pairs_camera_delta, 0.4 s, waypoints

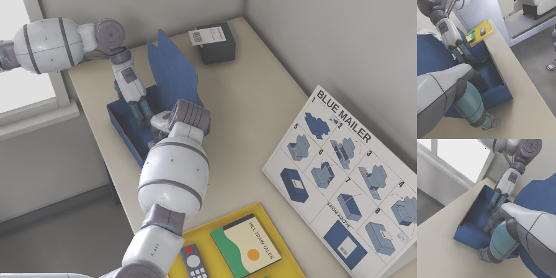R -114 30 1384, 2 65 76, -46 -67 58, 48, tips 21 21 153, 30 88 154, 6 92 154. L -230 -83 1506, -3 58 82, -61 -66 45, 85, tips 21 -6 153, 30 -110 155, 6 -113 154. Base. Camera 1141, 0 -63 -77

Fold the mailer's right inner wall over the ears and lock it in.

R: position x=+2 y=+8 z=+9 rotation rx=-2.5 ry=+0.8 rz=-0.6 grip=-11 thumb thumb_x=+0 thumb_y=+7 thumb_z=-1 index index_x=+0 index_y=-6 index_z=+0 middle middle_x=+0 middle_y=-6 middle_z=+0 | L: position x=-3 y=+8 z=+13 rotation rx=+1.7 ry=-1.7 rz=+1.3 grip=-1 thumb thumb_x=+0 thumb_y=-1 thumb_z=+0 index index_x=+0 index_y=+0 index_z=+0 middle middle_x=+1 middle_y=+0 middle_z=+1 | base forward=+0 left=+0 turn_left=+0.0
